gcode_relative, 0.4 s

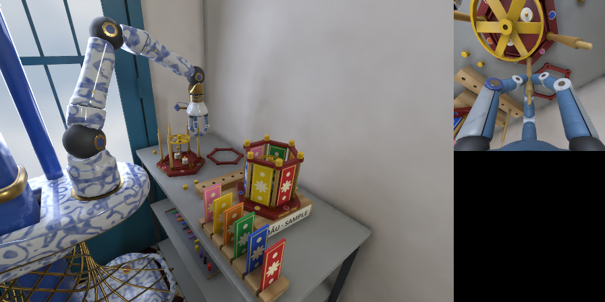R 492 81 158, 0 0 -100, 95 31 0, 6, tips 0 -11 145, 10 5 145, -10 5 145. Base. Camera 55 -745 542, 52 72 -46, 81 -58 2

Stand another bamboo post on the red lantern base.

G91 G1 X-1.5 Y1.1 Z-10.0 A0.0 B0.0 C0.0 S0.0
M100 (thumb) 0.0 -14.8 7.7
M100 (index) 18.0 9.9 11.0
M100 (middle) -18.1 9.9 11.1
